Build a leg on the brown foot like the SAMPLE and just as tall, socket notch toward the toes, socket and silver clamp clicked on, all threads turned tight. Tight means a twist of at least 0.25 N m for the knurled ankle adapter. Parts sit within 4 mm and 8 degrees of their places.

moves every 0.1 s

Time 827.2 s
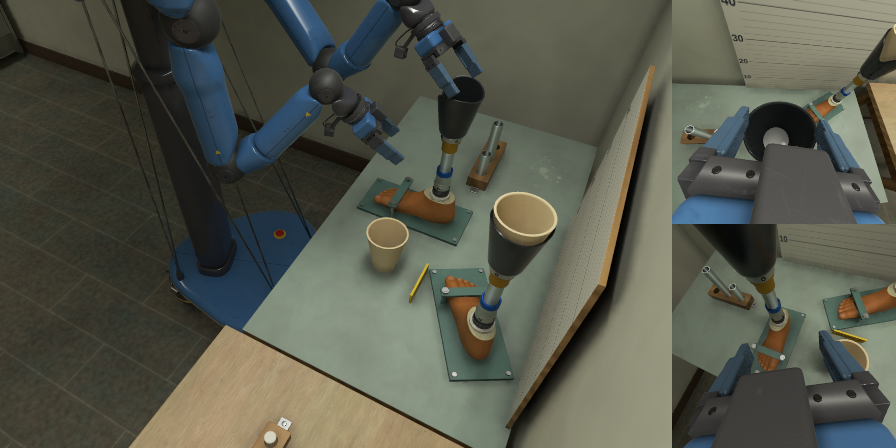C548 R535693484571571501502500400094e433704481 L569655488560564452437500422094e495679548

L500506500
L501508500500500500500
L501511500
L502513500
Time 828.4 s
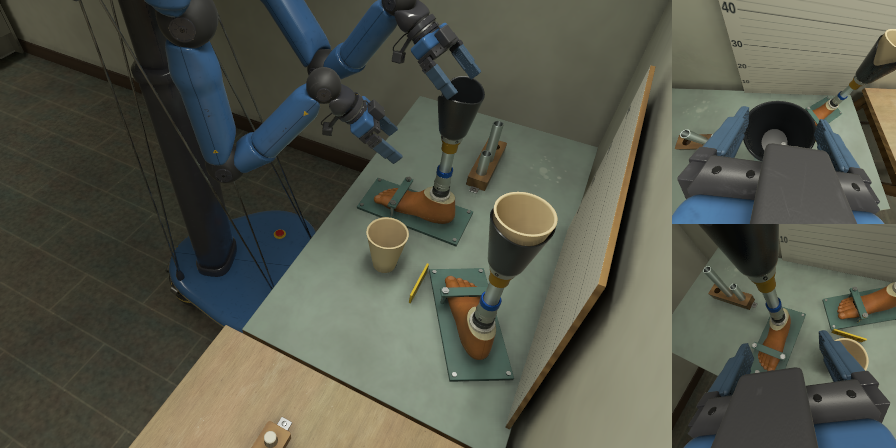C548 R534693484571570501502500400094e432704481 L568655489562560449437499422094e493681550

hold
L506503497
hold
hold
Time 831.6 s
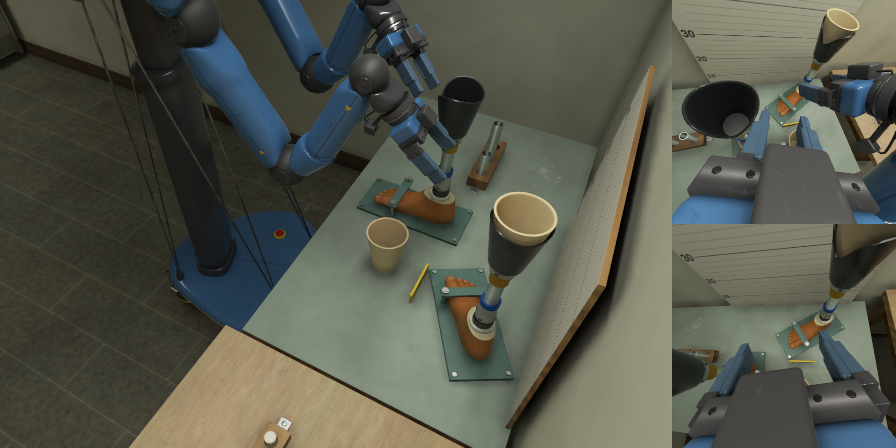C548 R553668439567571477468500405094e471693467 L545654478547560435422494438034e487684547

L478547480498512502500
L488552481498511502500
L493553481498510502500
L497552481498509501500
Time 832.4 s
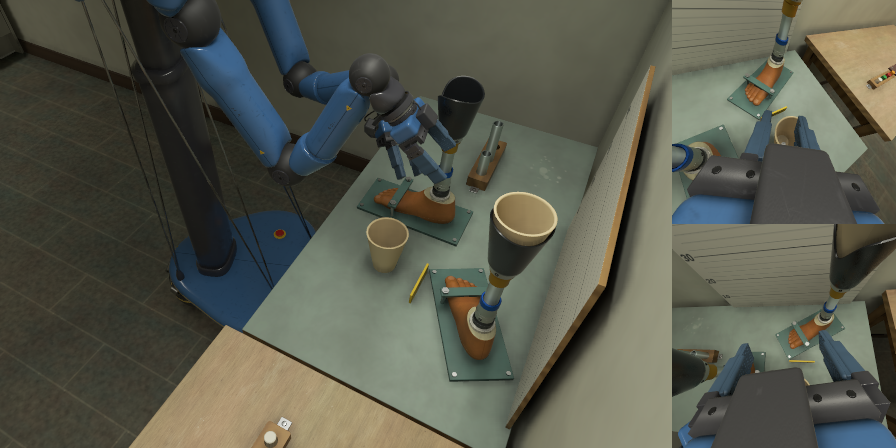C548 R553668439567571477468500405094e471693467 L541700460524558422408487462034e474695559

L505551481499507501500
L504549482499507501500
L503545484499506501500
L502533489499504500500
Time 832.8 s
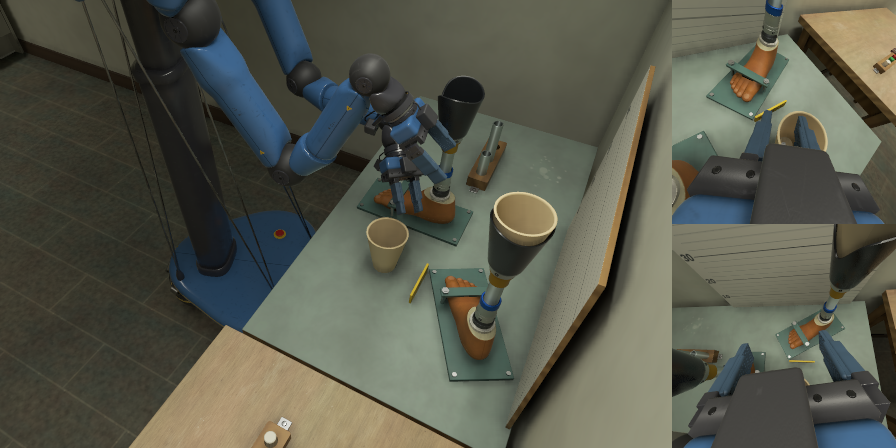C548 R553668439567571477468500405094e471693467 L542721453515557419405485472034e476693557

L500520493500502500500
L500509497500501500500
hold
hold
hold
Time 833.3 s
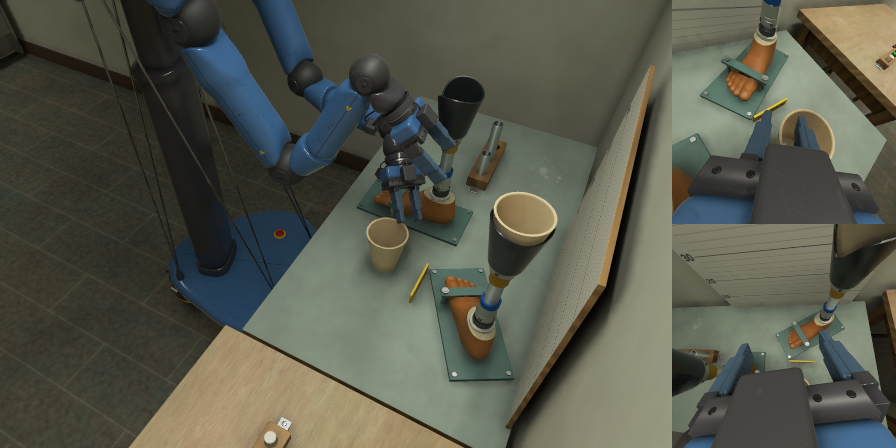C548 R553668439567571477468500405094e471693467 L542725452514556419405485473034e477692556

L498509498
L497518496
L497517497
L498511498
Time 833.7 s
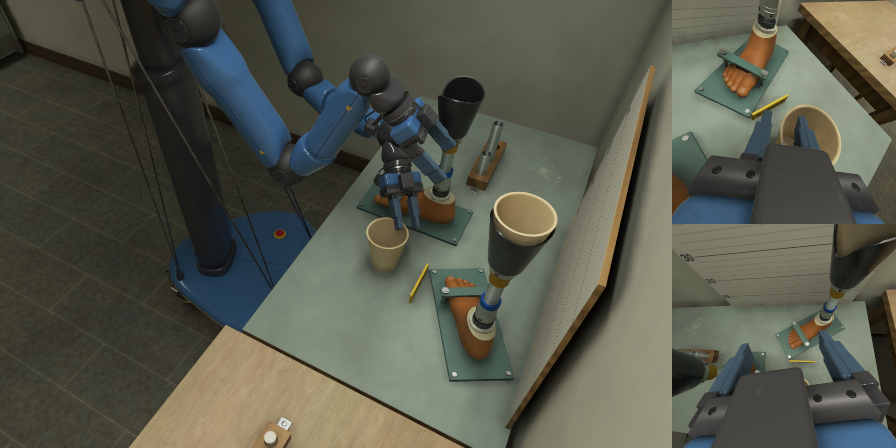C548 R553668439567571477468500405094e471693467 L541730451514556419405485473034e477692555

L499506499
hold
hold
L500499500500500500466
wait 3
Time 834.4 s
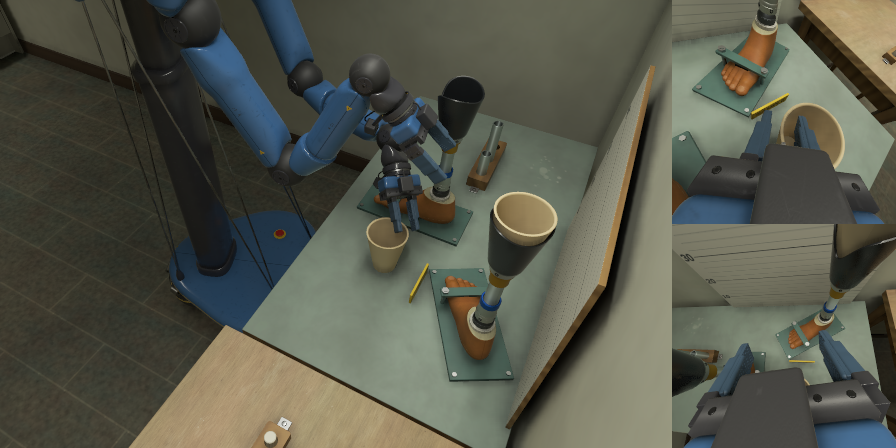C548 R553668439567571477468500405094e471693467 L541732450514557419405485473034e477692555

hold
hold
hold
hold
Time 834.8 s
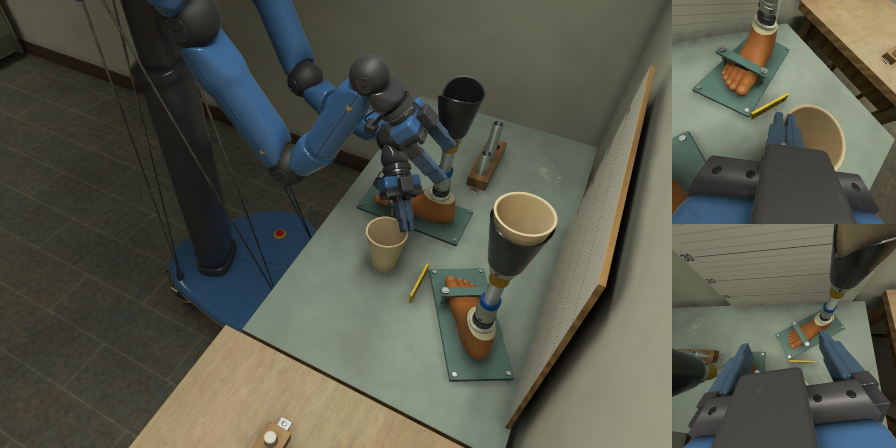C548 R553668439567571477468500405094e471693467 L541732450514557419405486473005e477692555

L499498500
L499487501
L499474504
L498462511501500500500
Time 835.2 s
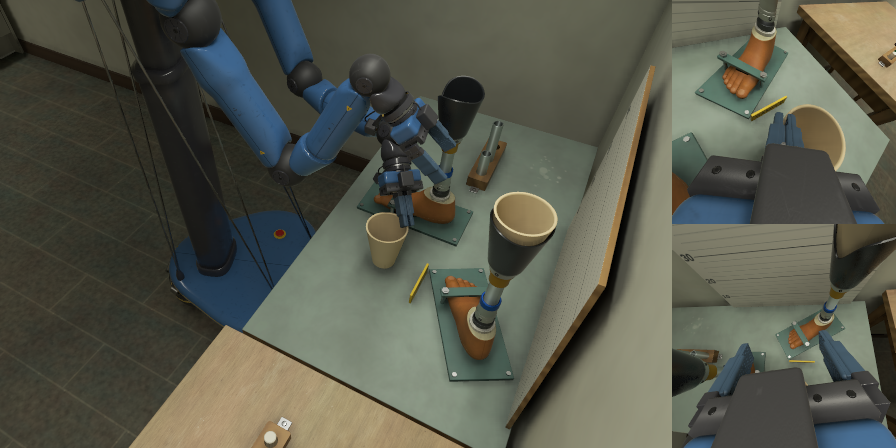C548 R553668439567571477468500405094e471693467 L541726451515557419405486473005e477693556

L496455519501500501500
L495451524
L495451526
L494451526500500500500
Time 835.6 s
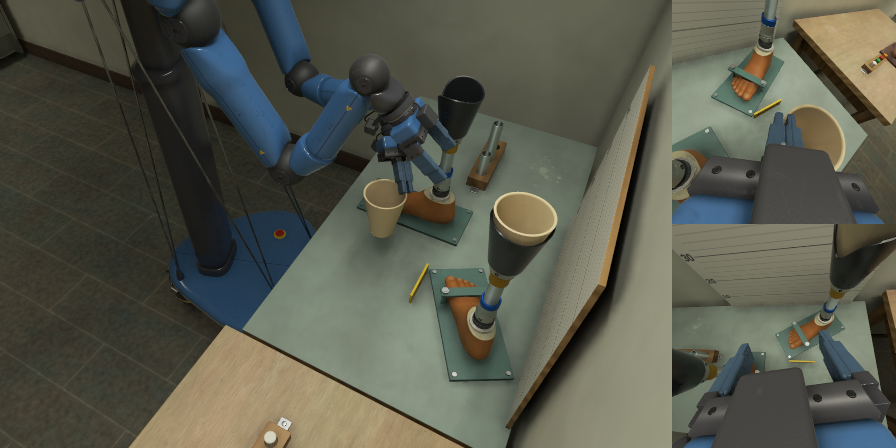C548 R553668439567571477468500405094e471693467 L539706461514557419405485473005e475695560

L494451525
L495450524
L496449522499500500500
L497448521
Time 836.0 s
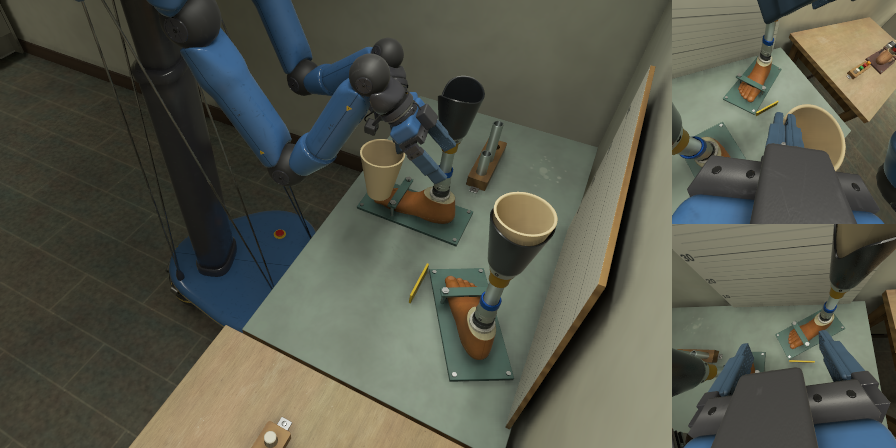C548 R553668439567571477468500405094e471693467 L537684471515557419405485472005e477694561

L498447519498501500500
L500446517498501499500
L502446516498500499500
L505446515498500500500
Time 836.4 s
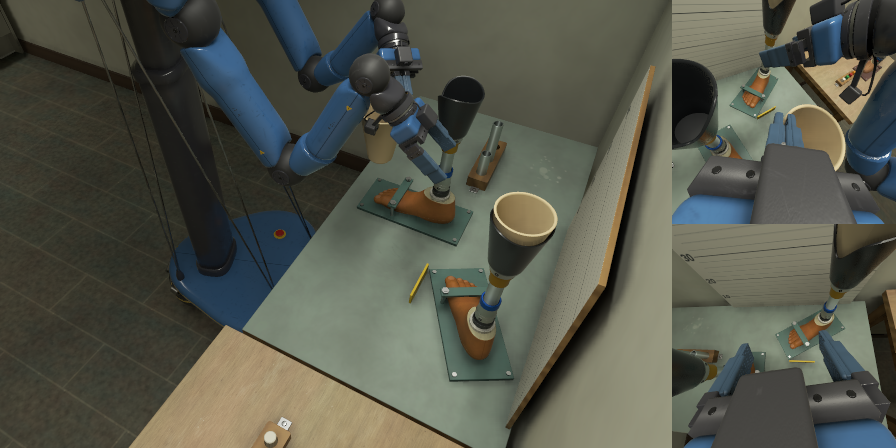C548 R553668439567571477468500405094e471693467 L536661479515555418405486473005e486689558

L508446513498500500500
L512447512498500499500
L517448511498500499500
L523451509498499500500
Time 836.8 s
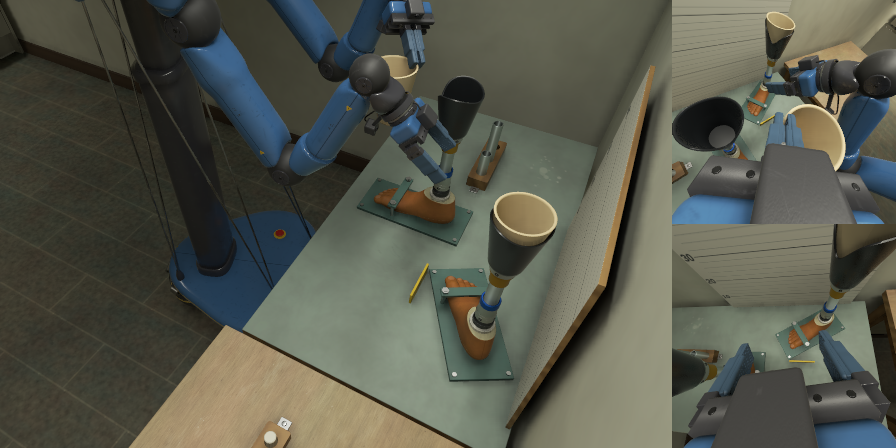C548 R553668439567571477468500405094e471693467 L542638485516553416405486473005e500677554

L530455508
L538462508499498500500
L544471508500497500500
L550483509502497500500
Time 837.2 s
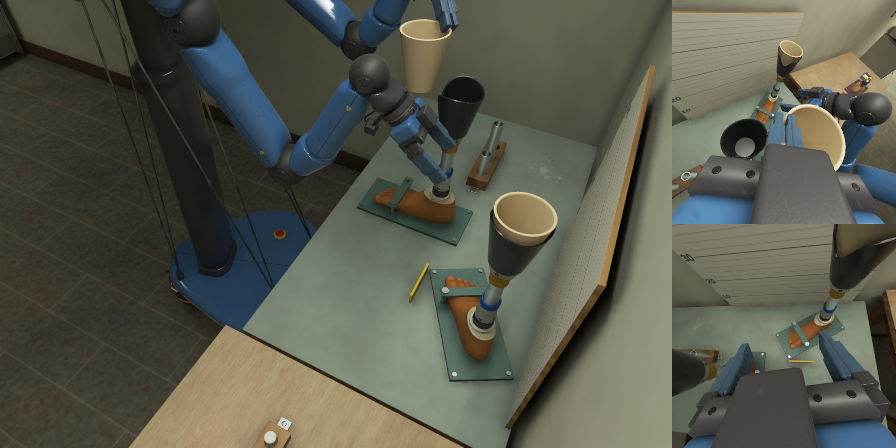C548 R553668439567571477468500405094e471693467 L558621488517552417406485471005e515662554

L552495509503496500500
L547508508503496501500
L537519507503497501500
L521533504502498500500
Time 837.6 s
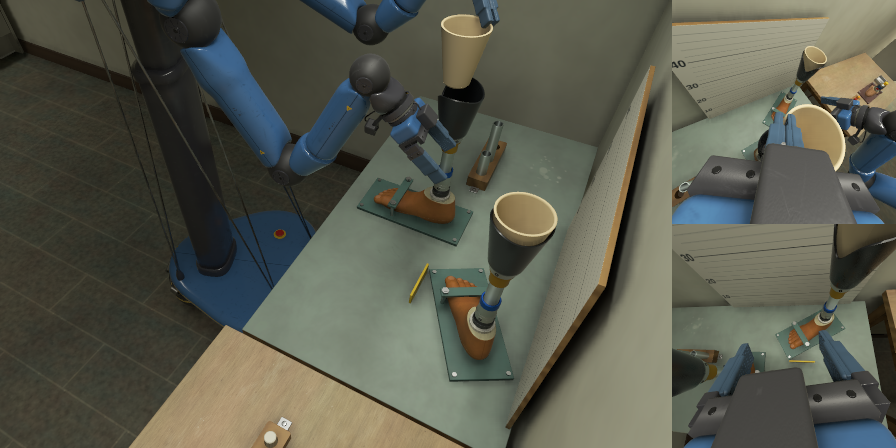C548 R553668439567571477468500405094e471693467 L578624492520556420407485466005e521654557

L506544501
L499549500
L499546500
L499535500
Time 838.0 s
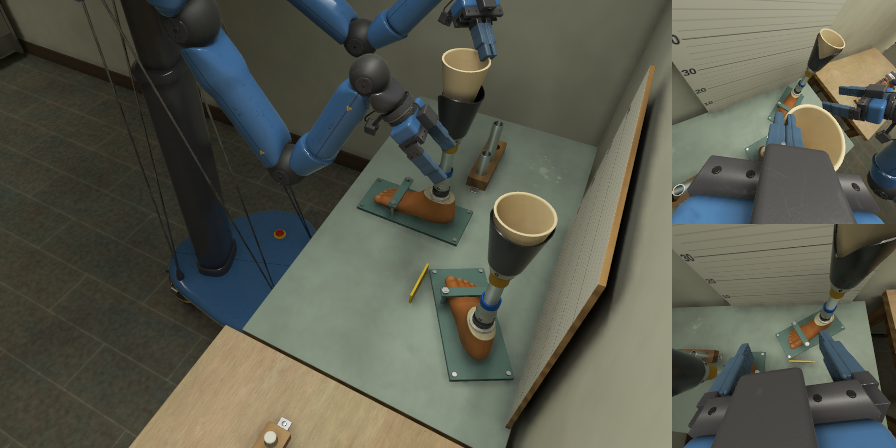C548 R553668439567571477468500405094e471693467 L579643492521557420407486465005e514666560

L499522500
L499510500
hold
hold
hold
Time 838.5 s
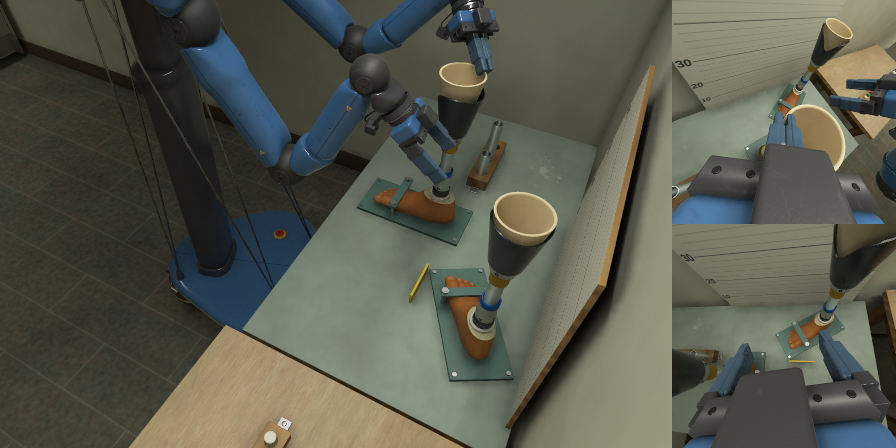C548 R553668439567571477468500405094e471693467 L579649492521557421407486465005e512670561

hold
L500499501
hold
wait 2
L500500499
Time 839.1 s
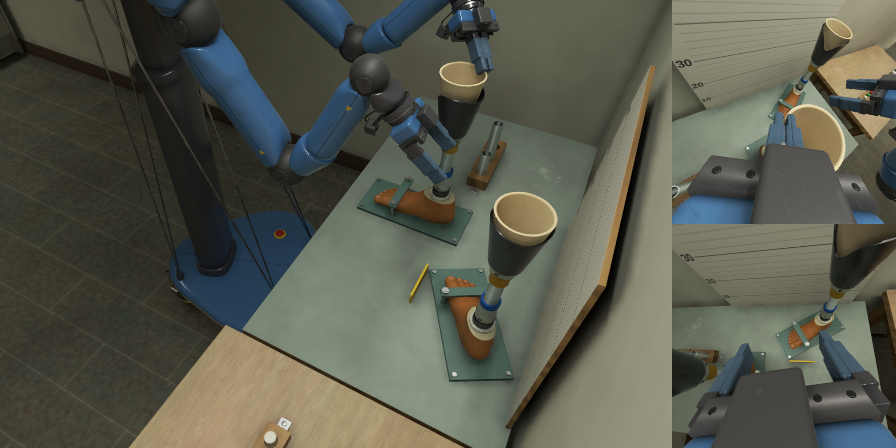C548 R553668439567571477468500405094e471693467 L579649492521557420407486465005e512670561

L500502499
L500504499
L501505498
L501505498501500500500
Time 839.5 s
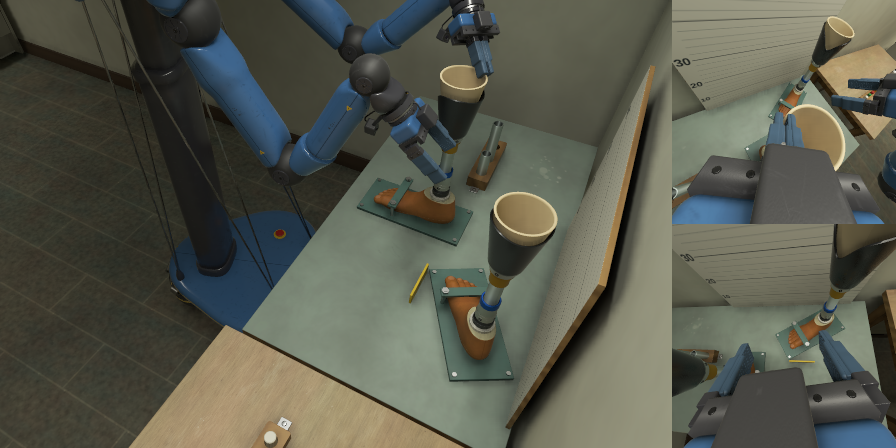C548 R553668439567571477468500405094e471693467 L580651491521557421407486465005e511670561

L500504500
L499503500
L499504500
L499504500
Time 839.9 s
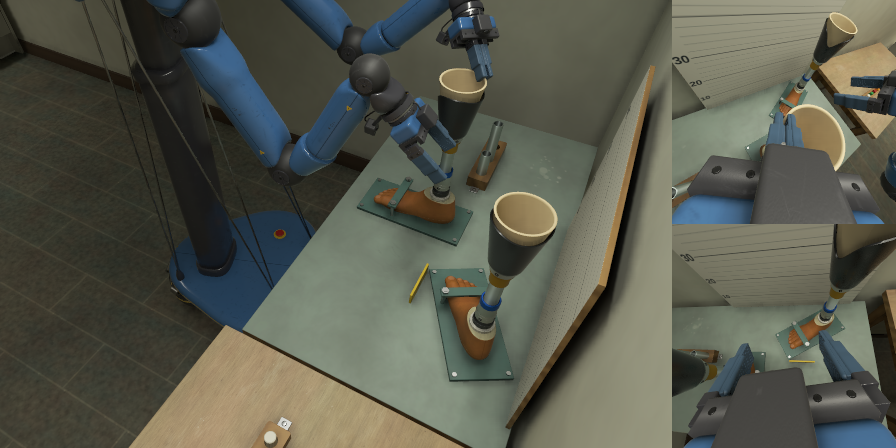C548 R553668439567571477468500405094e471693467 L580653491521558421407486465005e511671561

L500503501
L500502500
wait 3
L500500500500500500517
hold
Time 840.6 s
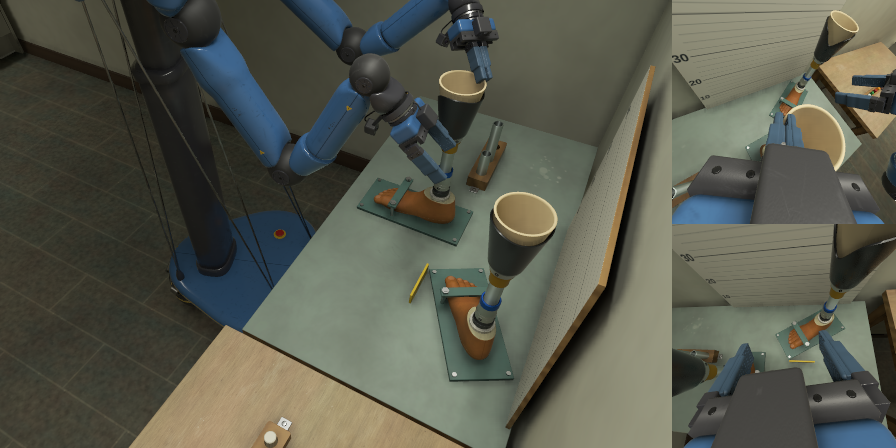C548 R553668439567571477468500405094e471693467 L580654491521558421407486465005e510671561

hold
hold
hold
hold
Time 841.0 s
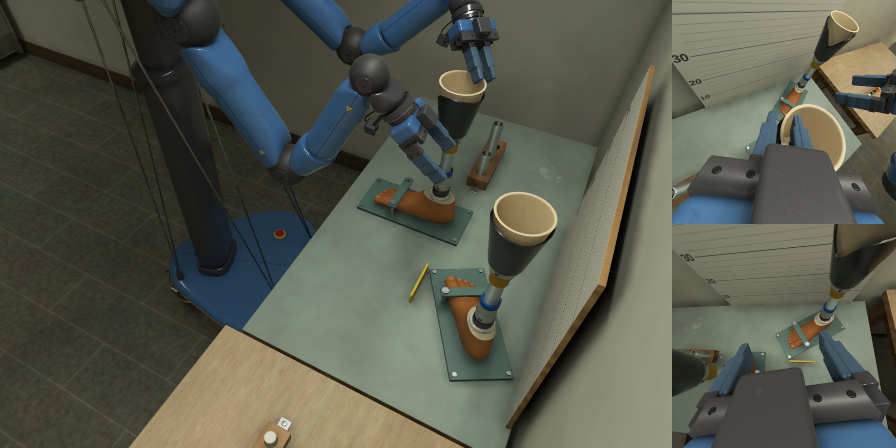C548 R553668439567571477468500405094e471693467 L580654491521558421407486465022e510671561

L499499501
L500491501
L502481502500499500540
L496475508501498499540
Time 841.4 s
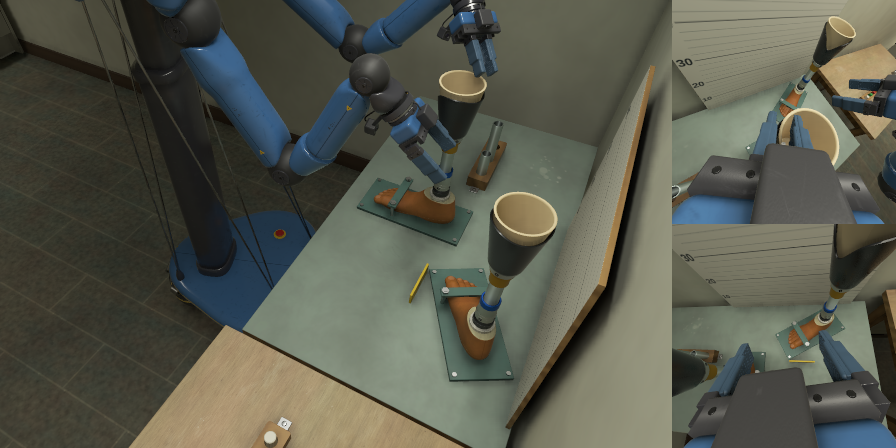C548 R553668439567571477468500405094e471693467 L580649492522558421408486464022e512669561

L487475516503496497540
L477485523504494496540
L469498527504494496540
L465509527503494496538
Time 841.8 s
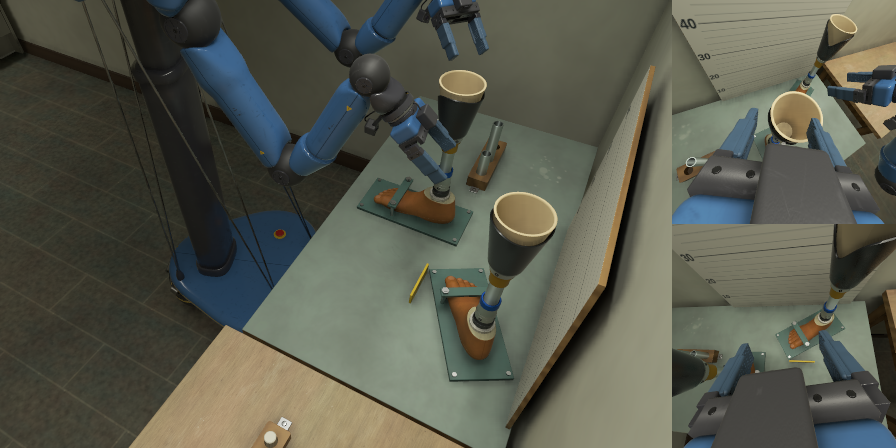C548 R553668439567571477468500405094e471693467 L569644502532560427411494456078e509673562

L465518526503495496500
L467521523503495497500
L471520520502495498500
L477515515502497499500
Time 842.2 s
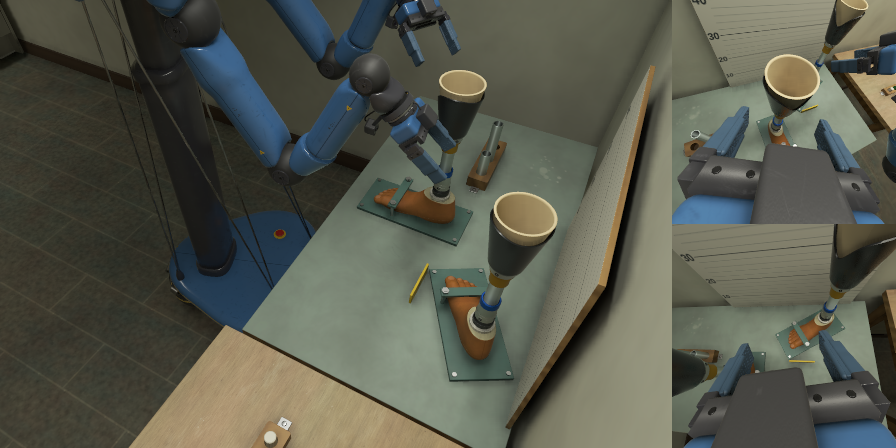C548 R553668439567571477468500405094e471693467 L556653512540561432414499449094e497685567

L485510510
L493505505501499500500
hold
hold
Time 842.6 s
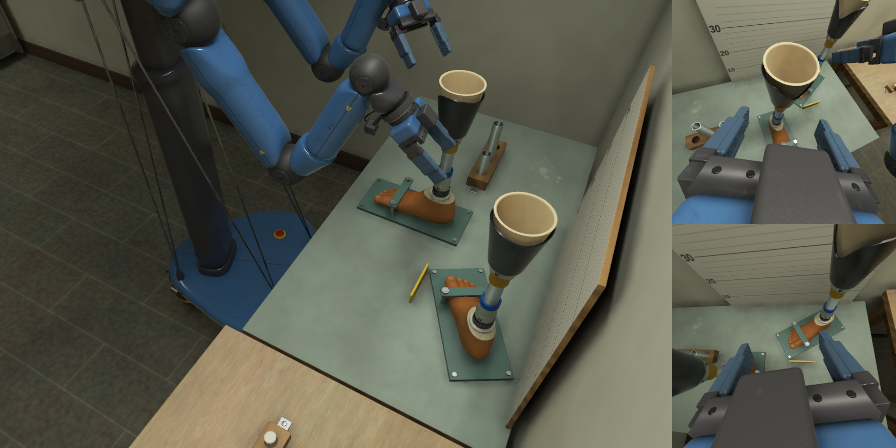C548 R553668439567571477468500405094e471693467 L553654514541562433415500448094e493688568

hold
hold
hold
hold
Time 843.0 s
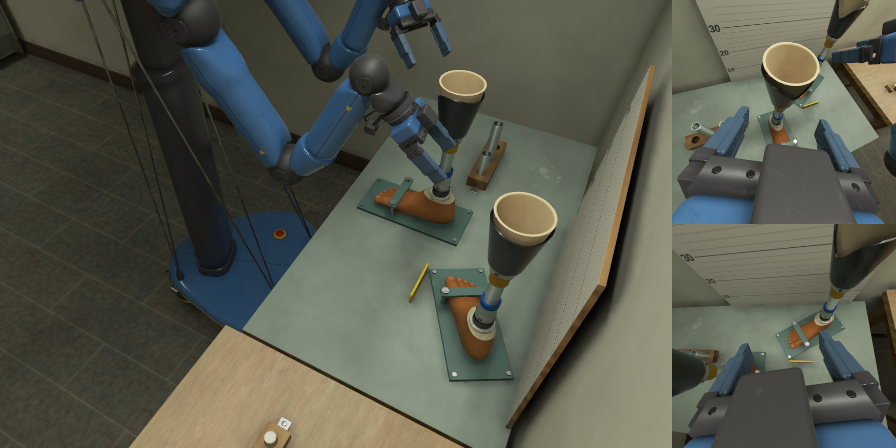C548 R553668439567571477468500405094e471693467 L553654514541562433415500448094e493688568

hold
hold
hold
hold
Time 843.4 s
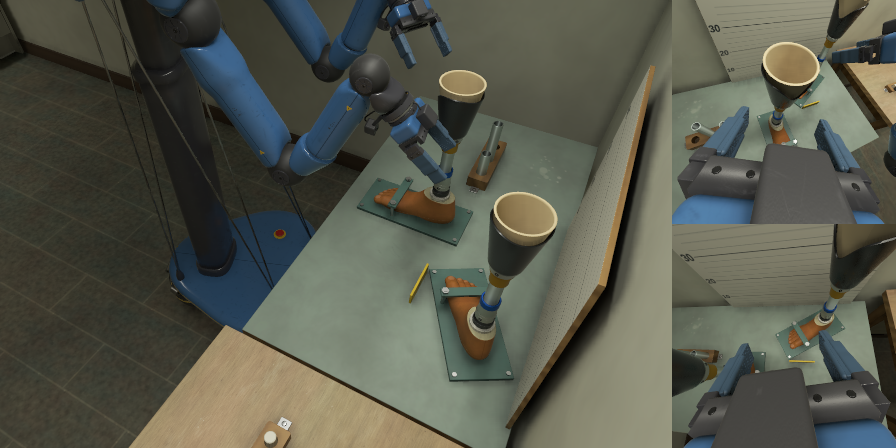C548 R553668439567571477468500405094e471693467 L553654514541562433415500448094e493688568

done
